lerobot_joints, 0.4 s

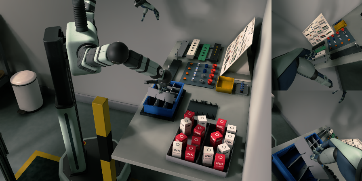R joints 148 50 2 112 1 -37 -93, 425 -253 138, -8 12 -99, 35 93 9, 0, tips 13 33 105, 18 45 106, 3 42 105, -11 40 102. L joints 170 36 34 117 51 -18 -19, 469 226 345, 0 0 -100, -100 0 0, 81, tips 13 10 103, 18 -89 104, 3 -89 105, -11 -90 102. Torso joints 763. Base. Camera 114 -1518 1076, 11 80 -58, 99 -16 -3
{"right_j1.pos": 148.0, "right_j2.pos": 49.6, "right_j3.pos": 2.1, "right_j4.pos": 111.6, "right_j5.pos": 0.5, "right_j6.pos": -37.1, "right_j7.pos": -93.2, "right_grip.pos": 0, "right_thumb_x.pos": 13.4, "right_thumb_y.pos": 33.5, "right_thumb_z.pos": 104.6, "right_index_x.pos": 18.2, "right_index_y.pos": 44.8, "right_index_z.pos": 105.9, "right_middle_x.pos": 3.1, "right_middle_y.pos": 42.2, "right_middle_z.pos": 104.8, "right_ring_x.pos": -10.8, "right_ring_y.pos": 39.5, "right_ring_z.pos": 101.8, "left_j1.pos": 169.9, "left_j2.pos": 35.7, "left_j3.pos": 34.3, "left_j4.pos": 117.1, "left_j5.pos": 51.4, "left_j6.pos": -18.5, "left_j7.pos": -19.2, "left_grip.pos": 100, "left_thumb_x.pos": 12.6, "left_thumb_y.pos": 10.3, "left_thumb_z.pos": 103.3, "left_index_x.pos": 17.7, "left_index_y.pos": -89.0, "left_index_z.pos": 104.3, "left_middle_x.pos": 3.4, "left_middle_y.pos": -89.5, "left_middle_z.pos": 105.3, "left_ring_x.pos": -10.6, "left_ring_y.pos": -90.1, "left_ring_z.pos": 102.1, "t1.pos": 762.7, "forward.pos": 0.0, "left.pos": 0.0, "turn_left.pos": 0.0}

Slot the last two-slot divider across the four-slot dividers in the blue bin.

{"right_j1.pos": 146.4, "right_j2.pos": 48.1, "right_j3.pos": 2.6, "right_j4.pos": 111.1, "right_j5.pos": -0.1, "right_j6.pos": -37.3, "right_j7.pos": -95.7, "right_grip.pos": 1, "right_thumb_x.pos": 12.2, "right_thumb_y.pos": 50.6, "right_thumb_z.pos": 97.6, "right_index_x.pos": 16.7, "right_index_y.pos": 33.6, "right_index_z.pos": 101.5, "right_middle_x.pos": 3.7, "right_middle_y.pos": 37.3, "right_middle_z.pos": 102.1, "right_ring_x.pos": -9.8, "right_ring_y.pos": 37.5, "right_ring_z.pos": 100.9, "left_j1.pos": 169.8, "left_j2.pos": 35.7, "left_j3.pos": 34.3, "left_j4.pos": 117.0, "left_j5.pos": 51.4, "left_j6.pos": -18.5, "left_j7.pos": -19.3, "left_grip.pos": 100, "left_thumb_x.pos": 12.6, "left_thumb_y.pos": 10.3, "left_thumb_z.pos": 103.3, "left_index_x.pos": 17.8, "left_index_y.pos": -89.0, "left_index_z.pos": 104.3, "left_middle_x.pos": 3.4, "left_middle_y.pos": -89.5, "left_middle_z.pos": 105.3, "left_ring_x.pos": -10.6, "left_ring_y.pos": -90.1, "left_ring_z.pos": 102.1, "t1.pos": 762.7, "forward.pos": -0.1, "left.pos": 0.1, "turn_left.pos": 0.0}
